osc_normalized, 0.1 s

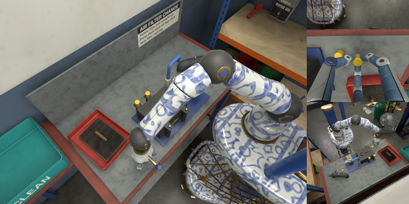R 352 430 878, 0 -1 -100, 51 86 -1, 14, tips 0 -16 145, 13 7 146, -13 7 145. Base. Camera 161 575 1725, 36 -39 -85, -73 -69 1

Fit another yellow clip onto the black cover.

[-0.001, -0.081, 0.098, 0.000, 0.000, 0.000, 1.00, 0.000, 0.000, 0.000, 0.000, 0.000, 0.000, 0.000, 0.000, 0.000, 0.000, 0.000, 0.000]
